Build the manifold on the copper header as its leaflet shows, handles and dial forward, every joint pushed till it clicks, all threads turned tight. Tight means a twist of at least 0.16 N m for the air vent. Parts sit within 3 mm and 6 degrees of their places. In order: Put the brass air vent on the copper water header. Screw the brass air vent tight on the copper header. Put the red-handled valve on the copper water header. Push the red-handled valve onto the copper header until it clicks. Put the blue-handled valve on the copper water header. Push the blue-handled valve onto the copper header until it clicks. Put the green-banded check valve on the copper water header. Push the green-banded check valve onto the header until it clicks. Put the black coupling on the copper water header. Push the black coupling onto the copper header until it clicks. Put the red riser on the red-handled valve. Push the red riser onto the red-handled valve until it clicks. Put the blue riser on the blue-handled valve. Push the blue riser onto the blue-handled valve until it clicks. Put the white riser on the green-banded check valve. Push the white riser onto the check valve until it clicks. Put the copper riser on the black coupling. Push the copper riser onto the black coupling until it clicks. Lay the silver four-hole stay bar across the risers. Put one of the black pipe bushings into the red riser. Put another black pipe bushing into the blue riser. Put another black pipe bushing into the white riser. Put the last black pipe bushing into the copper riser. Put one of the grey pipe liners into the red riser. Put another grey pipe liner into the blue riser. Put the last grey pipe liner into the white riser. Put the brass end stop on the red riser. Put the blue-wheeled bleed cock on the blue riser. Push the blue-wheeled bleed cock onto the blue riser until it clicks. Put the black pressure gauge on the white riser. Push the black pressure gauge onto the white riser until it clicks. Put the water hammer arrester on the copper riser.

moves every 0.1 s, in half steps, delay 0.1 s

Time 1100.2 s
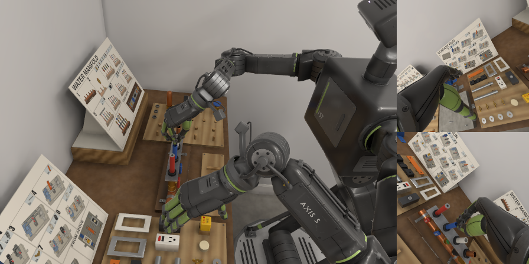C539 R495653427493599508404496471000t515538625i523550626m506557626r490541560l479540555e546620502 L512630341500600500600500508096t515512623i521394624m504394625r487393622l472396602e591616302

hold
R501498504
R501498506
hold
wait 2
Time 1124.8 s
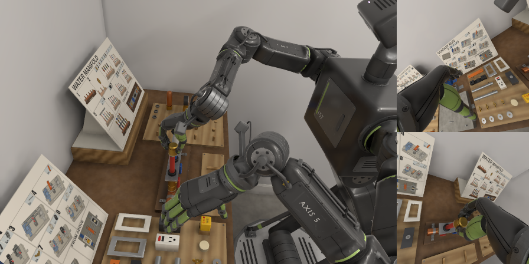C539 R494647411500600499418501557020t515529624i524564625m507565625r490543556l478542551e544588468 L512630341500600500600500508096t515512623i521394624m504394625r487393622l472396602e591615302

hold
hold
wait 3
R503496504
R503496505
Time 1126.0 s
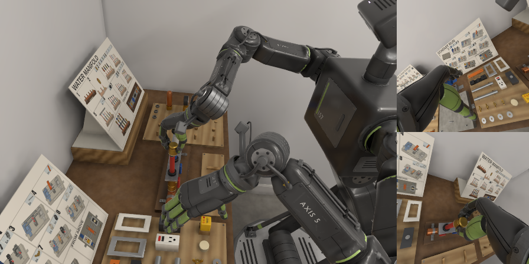C539 R494646412500600499418501557020t515529624i524564625m507565625r490543556l478542551e544588468 L512630341500600500600500508096t515512623i521394624m504394625r487393622l472396602e591615302

R502508502502500502500
R502510502
R502510502
R503508504
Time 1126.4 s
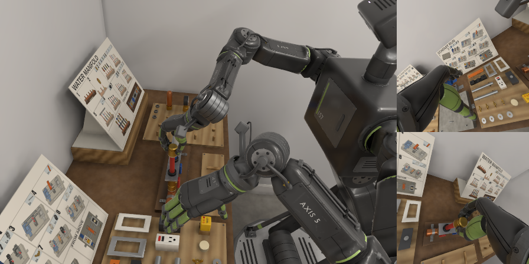C539 R494648411499600501418499557020t515529624i524564625m507565625r490543556l478542551e544589467 L512630341500600500600500508096t515512623i521394624m504394625r487393622l472396602e591615302

R503510504
R502510502
R502506502
hold
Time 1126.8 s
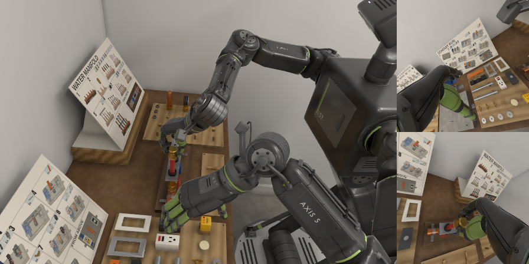C539 R494651411499600501418499557020t515529624i524563625m507565625r490543556l478542551e544590467 L512630341500600500600500508096t515512623i521394624m504394625r487393622l472396602e591615302

hold
hold
R503506504t504525490i498488496m499487494l500500501
R503514504t505530488i498486495m499485493
R503516504t504530488i498485495
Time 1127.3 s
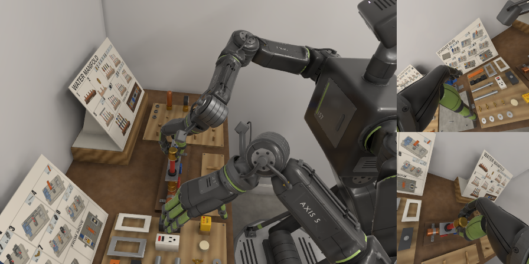C539 R494652411499600501418499557020t515529624i524563625m507565625r490543556l478542551e544591467 L512630341500600500600500508096t515512623i521394624m504394625r487393622l472396602e591615302

R503514504l501500500
R503514504
R503514504
R505518505
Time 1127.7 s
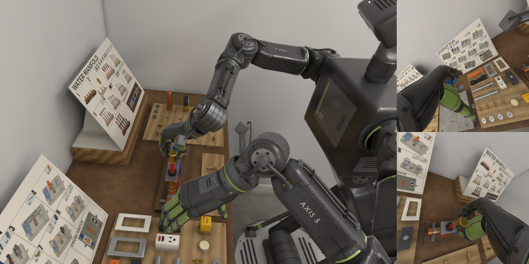C539 R494655412499600501418499557019t517530624i525563625m506565625r490543556l478542551e543593467 L512630341500600500600500508096t515512623i521394624m504394625r487393622l472396602e591615302

R505522505
R503524504
R503524504
R505518505t499529488i498489496m499485494
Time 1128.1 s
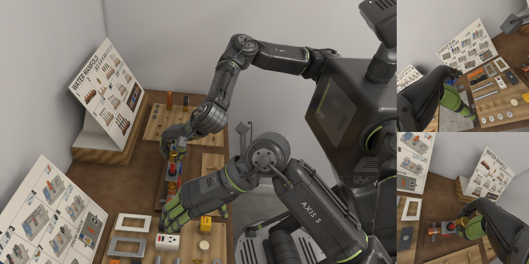C539 R494657412498600500418498557017t518531624i524561625m506565624r490543556l478542551e543594467 L512630341500600500600500508096t515512623i521394624m504394625r487393622l472396602e591615302

R507514505
R505508505
R503500505e501496496
R503492504e503488495
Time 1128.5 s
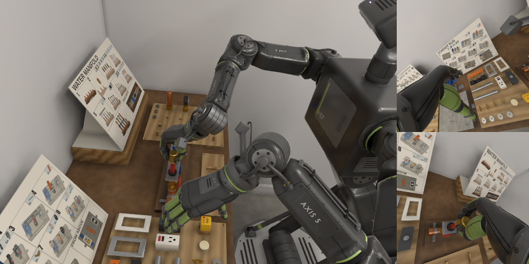C539 R494657412498600500418498557017t518531624i525560625m505565624r490543556l478542551e543594467 L512630341500600500600500508096t515512623i521394624m504394625r487393622l472396602e591615302

R503486504e501494496
R503486504t498528489e502496498
hold
hold
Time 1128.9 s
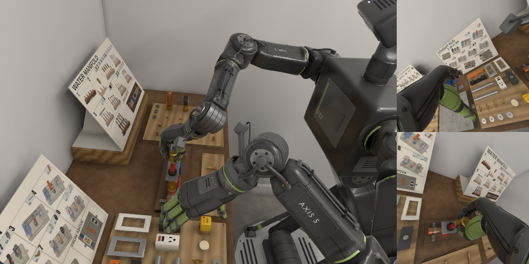C539 R494657412500600501418499557017t517531624i525560625m505565625r490543556l478542551e544593467 L511630341500600500600500508096t515512623i521394624m504394625r487393622l472396602e591615302

hold
hold
R502490500
R500490498e499512494
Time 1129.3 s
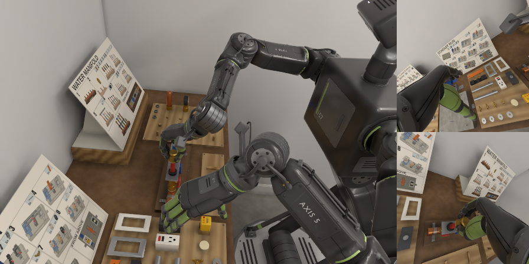C539 R494656412499600501418499557017t517532624i525560625m505566625r490543556l478542551e544592467 L512630341500600500600500508096t515512623i521394624m504394625r487393622l472396602e591615302

R502490498t498527488m500483492e497518496
Re498514498
R502490502
hold
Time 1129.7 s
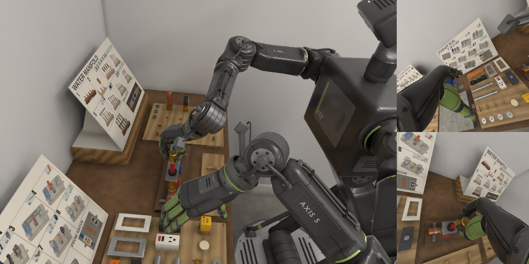C539 R494656411499600501418499557016t516532624i525560624m505566625r490543556l478542551e543595467 L511630341500600500600500508096t515512623i521394624m504394625r487393622l472396602e591615302

hold
hold
hold
R503496504
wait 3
R503498504
hold
hold
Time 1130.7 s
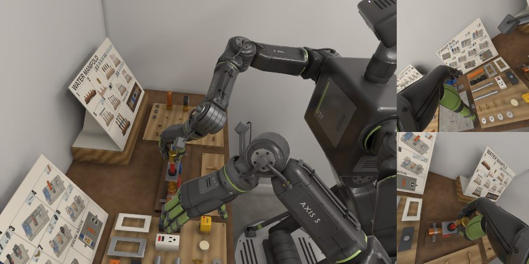C539 R494657411499600501418499557016t516532624i525560624m505566625r490543556l478542551e543595467 L512630341500600500600500508096t515512623i521394624m504394625r487393622l472396602e591615302

hold
Rt498527489i497491497m501482492
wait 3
Rt498522492i499492498m500485494
Rt499509497i500497499m500494498
Rt500499500i500501500m500501500
R502498502t500497500i500503500m500503500
Rt500496500i499505500m500505500
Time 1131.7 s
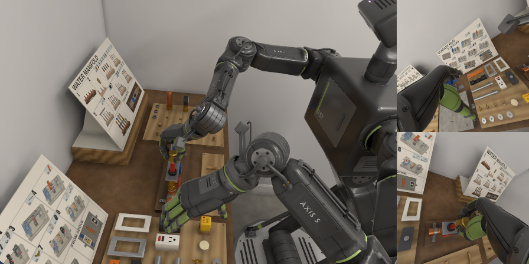C539 R494657411499600501418499557019t516530624i524561625m506567626r490543556l478542551e543595467 L512630341500600500600500508096t515512623i521394624m504394625r487393622l472396602e591615302

Rt500491500i500511500m500508499r500500503l500500502
Rt500493500m500505499r500498506l500499503
Rm501500500r500499503l501498506
R503496504r500498505l500499504
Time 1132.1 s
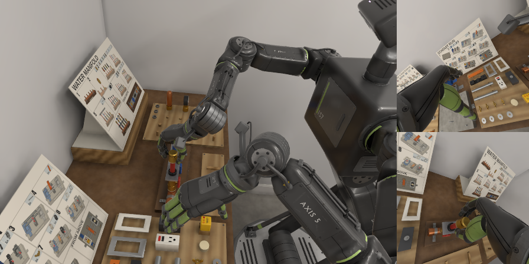C539 R494657411499600501418499557035t515522624i524571625m506574625r490542559l478541553e543595467 L512630341500600500600500508096t515512623i521394624m504394625r487393622l472396602e591615302

R503482504r500499504l500500503
R503462504r500498503l500500502
R506442507r500500502
R510430518500498500500t500495501i500505501m500506500r500500502
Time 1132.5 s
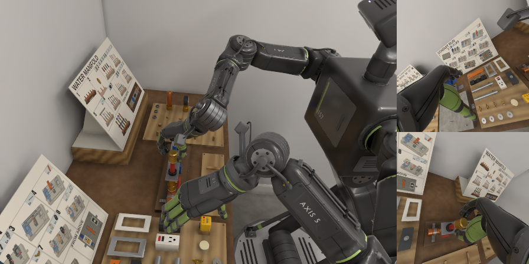C539 R494653411499600501418499557036t515521624i524573625m507572625r490540564l478540558e543594468 L512630341500600500600500508096t515512623i521394624m504394625r487393622l472396602e591615302

R519454553500496500500t500493501i500507501m500507500l500499501
R530490588500494500500t500494500e500480592
R537514603500492500500e505488607
R540522606500492500500l501500501
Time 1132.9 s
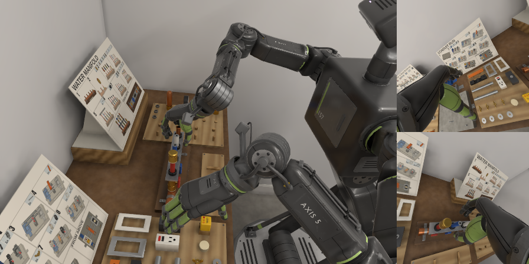C539 R497644421499600501416499555049t515515625i524579626m507579625r490540566l478539559e544587480 L512630341500600500600500508096t515512623i521394624m504394625r487393622l472396602e591615302

R539524604500492500500
R537526603500492498500
R537526603500492498500e533512602
R539526604500492498500e543510600
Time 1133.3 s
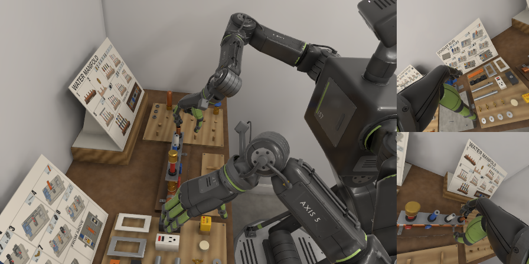C539 R505650444498600500413499549050t515514624i524579626m507579625r490540566l479539560e547589505 L512630341500600500600500508096t515512623i521394624m504394625r487393622l472396602e591615302

R539524604500492500500e553510600
R539524604500492500500
R537524603502492498500
R537526601502494498500
